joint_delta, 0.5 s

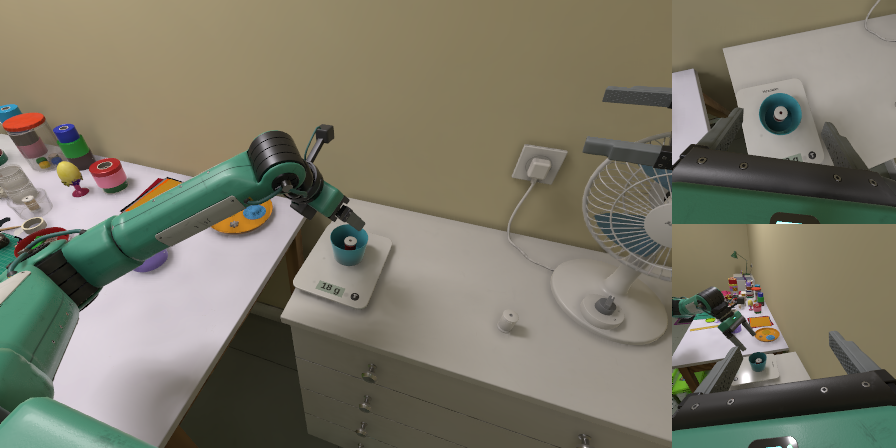R joints 52 32 -17 94 102 -69 132, 674 -166 407, 29 94 -15, 94 -26 22, 110. L joints 50 46 -46 115 -127 78 27, 634 200 175, 54 -27 -80, -45 -90 0, 100. Torso joints 627. Camera 134 28 624, 70 25 -68, 33 -94 0

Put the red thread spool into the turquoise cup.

R501499499499499500500500 L472532529548490465515510
